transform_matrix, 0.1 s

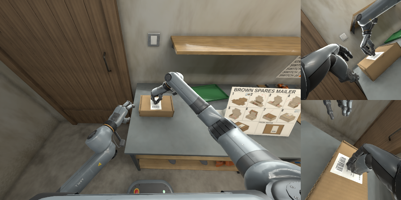R 613 -46 887, -8 4 -100, 12 99 3, 0, tips 16 43 122, 24 51 125, 6 47 123, -13 41 57. L 479 114 949, 64 -27 -72, -67 27 -69, 59, tips 17 -9 124, 27 -85 125, 6 -85 124, -13 -40 67. Base. Head -1 47. Camera 130 -1 1424, 69 -1 -73, -1 -100 0
right matrix: -0.990 0.121 -0.079 0.613 0.118 0.992 0.035 -0.046 0.083 0.026 -0.996 0.887; gripper: 0.000; thumb: 0.016 0.043 0.122; index: 0.024 0.051 0.125; middle: 0.006 0.047 0.123; ring: -0.013 0.041 0.057
left matrix: -0.375 -0.674 0.636 0.479 -0.927 0.265 -0.266 0.114 0.010 -0.689 -0.724 0.949; gripper: 0.059; thumb: 0.017 -0.009 0.124; index: 0.027 -0.085 0.125; middle: 0.006 -0.085 0.124; ring: -0.013 -0.040 0.067
base: 0.000 0.000 0.000
head: -0.009 0.815

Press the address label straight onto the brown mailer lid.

right matrix: -0.989 0.122 -0.081 0.597 0.119 0.992 0.037 -0.046 0.085 0.027 -0.996 0.895; thumb: 0.020 0.063 0.114; index: 0.023 0.039 0.120; middle: 0.006 0.040 0.118; ring: -0.013 0.043 0.056
left matrix: -0.376 -0.674 0.636 0.479 -0.927 0.265 -0.266 0.114 0.011 -0.690 -0.724 0.950; ring: -0.013 -0.041 0.066
head: -0.010 0.815
